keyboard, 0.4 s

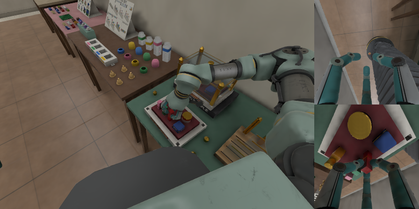R 67 528 368, -17 98 10, -63 -3 -77, 19, tips 0 -16 146, 15 9 146, -16 10 146. L -418 362 66, 0 100 0, 46 0 89, 34, tips 0 25 146, 21 -13 147, -22 -13 147. Base. Camera 635, 0 79 62, 100 0 0

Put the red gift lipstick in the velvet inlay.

R> a1 f9 x15
